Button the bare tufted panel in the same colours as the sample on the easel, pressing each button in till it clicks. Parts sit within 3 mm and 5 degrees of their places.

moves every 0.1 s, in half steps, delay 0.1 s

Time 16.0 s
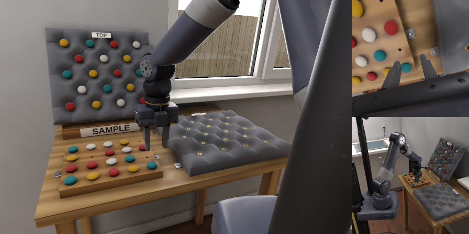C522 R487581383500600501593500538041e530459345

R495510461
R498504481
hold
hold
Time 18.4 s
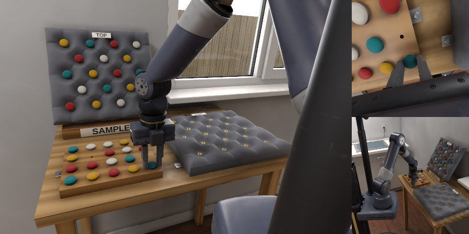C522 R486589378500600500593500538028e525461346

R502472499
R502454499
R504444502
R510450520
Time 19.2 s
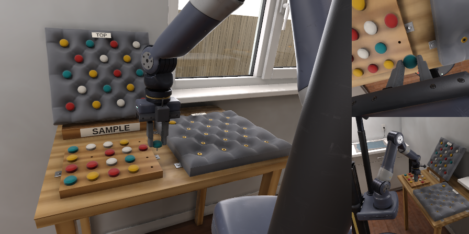C522 R491575389500600500593500538028e535457347

R543498596
R544498597
R544498597
R542498599
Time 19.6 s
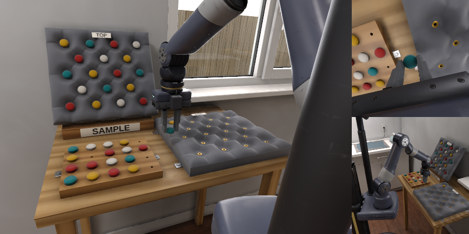C522 R500574410500600499593500538028e537462358

R543500600
R543500596
R544498597
R543498596
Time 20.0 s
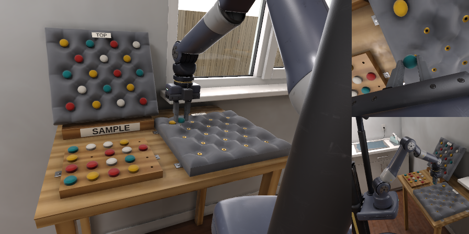C522 R509574432500600499593500538028e540469370

R541498594
R537498588
R535498579
R526498558
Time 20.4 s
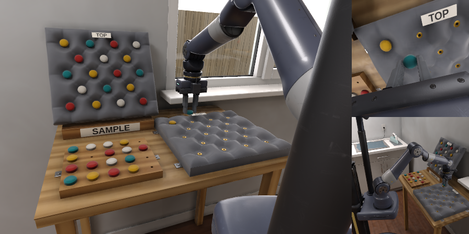C522 R517574450500600499593500538028e542477379

R518498537
R508498514
hold
R502498499
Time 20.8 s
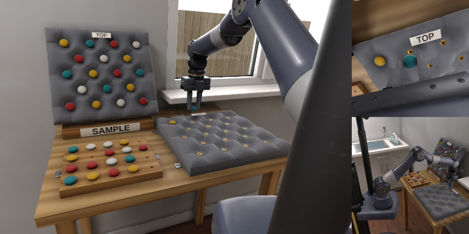C522 R521574459500600499593500538028e544483385

hold
R502502499
R500520497
R501540494
R501542494
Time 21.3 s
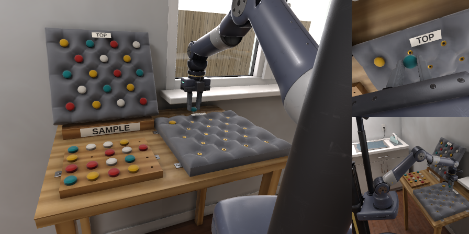C522 R521576460500600500593500538028e543484385

R500534497
R502522499
R502512499
hold
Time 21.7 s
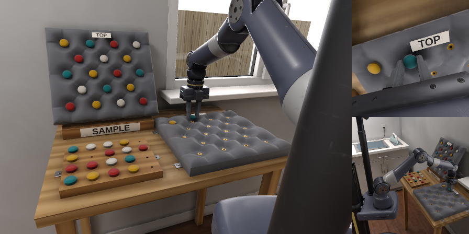C522 R520584459500600500593500538028e543487387

R502500496
hold
R502498499
R502498499501500502510
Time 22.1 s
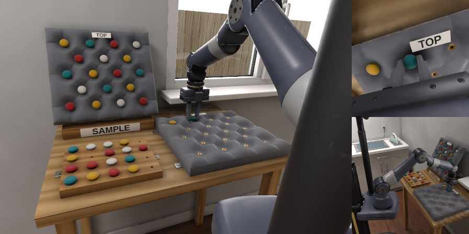C522 R520585459500600500593500538028e543487387

R502498499500500500506
R502498499500500500500
hold
hold
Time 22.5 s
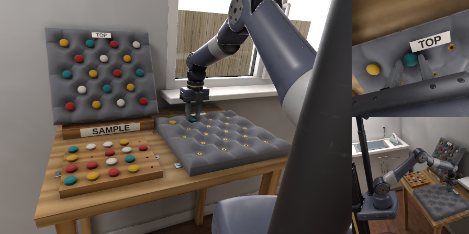C522 R520585459500600500593500538034e543487387

R503494498
R503490498500500500466
hold
hold
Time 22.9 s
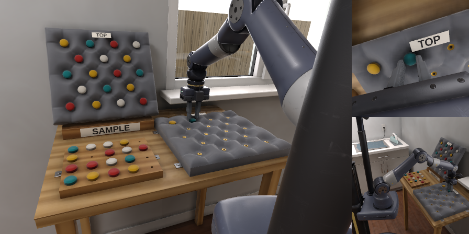C522 R521584459500600500593500538016e543486387

hold
hold
hold
hold
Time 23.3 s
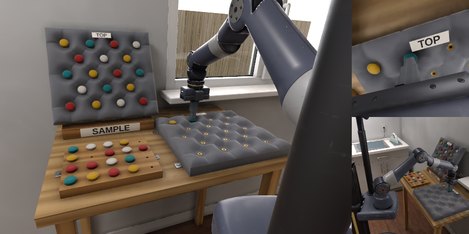C522 R520584459500600500593500538000e543486387

R500506497
R500512497
R502514499
R502512499
R502512499
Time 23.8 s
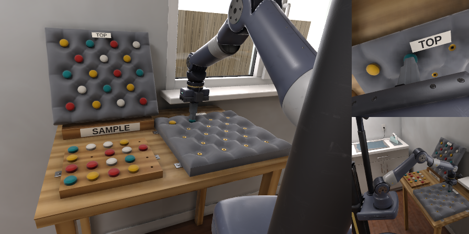C522 R520585459500600500593500538000e543487387

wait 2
R502492499
R499472496500500500540
R489464483501500502540
R477472463501500502538
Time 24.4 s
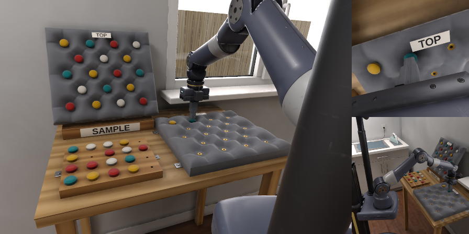C522 R520582459500600500593500538007e543484385

R461482442
R450488430
R443494422
R441496419
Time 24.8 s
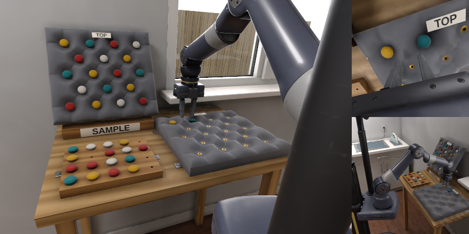C522 R512579448500600500593500538039e540478379

R441498419
R441498416
R443498418
R441498419
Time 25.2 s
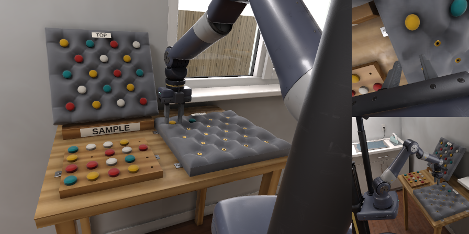C522 R499579430500600500593500538041e534472370

R440502418
R442506421
R447510424
R455514434
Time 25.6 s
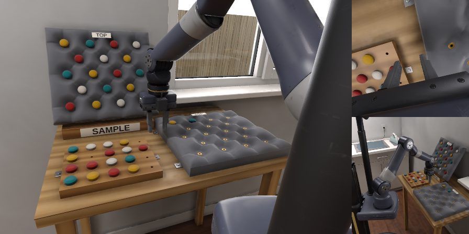C522 R484580411500600501593500538041e526468359

R465512451
R479510469
R491504484
hold
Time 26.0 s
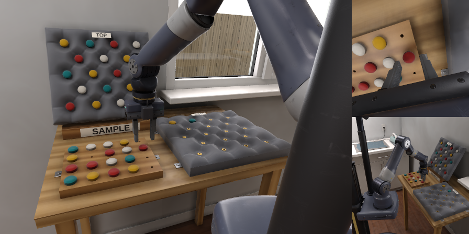C522 R477583402500600501593500538041e523468356

hold
hold
R503510500
R503522500
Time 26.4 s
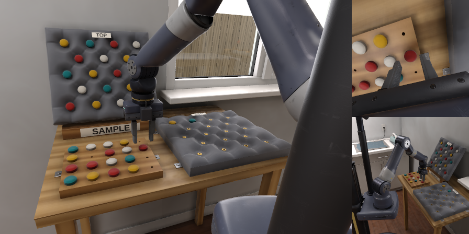C522 R477584402500600500593500538041e522468357

R502526499
R502522499
R502516499
R503508500500500500500
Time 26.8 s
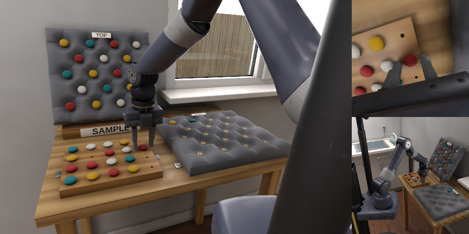C522 R477588402500600500593500538041e521470358

R502502499
R502500499
R502500499500500500480
hold
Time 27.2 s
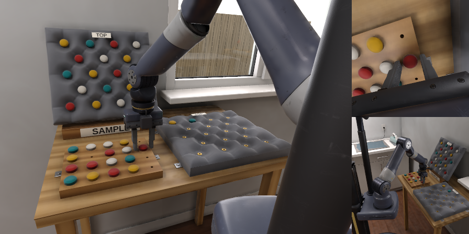C522 R477589402500600500593500538041e520471359

hold
hold
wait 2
R502496499
R502484499
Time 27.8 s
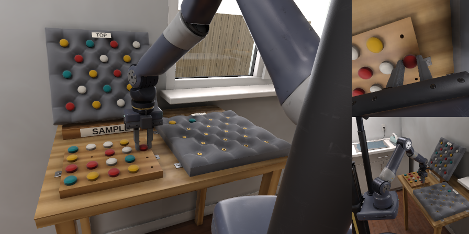C522 R477589402500600500593500538028e520471359

R502470499
R502454499
R506444501
R519448515
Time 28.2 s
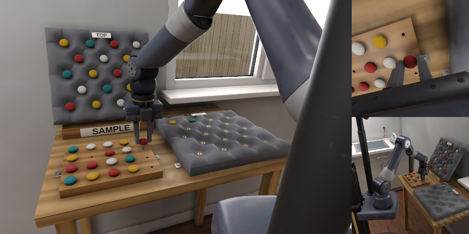C522 R477580402500600500593500538028e524467356

R535460533
R554474554
R568486566
R577494575
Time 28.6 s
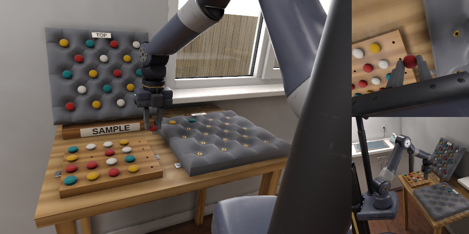C522 R486574411500600500593500538028e528465357

R579498578
R582498581
R581498579
R579498578
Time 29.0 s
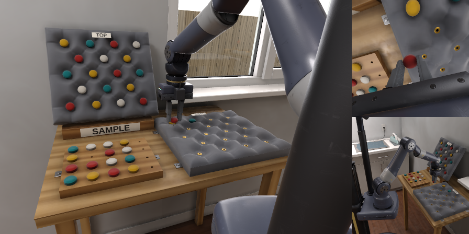C522 R503574428500600499593501538028e536467366

R579498578
R579498578
R579498578
R579500578
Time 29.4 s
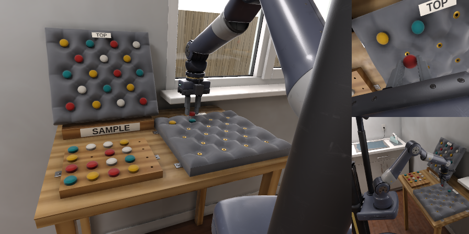C522 R520574446500600499593500538028e543472375

R578498576
R573498570
R566498563
R547498545
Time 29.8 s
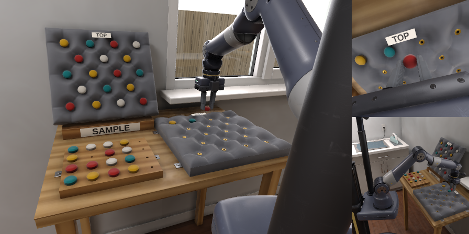C522 R538574464500600499593501538028e552483387

R532498529
R514498512
hold
hold
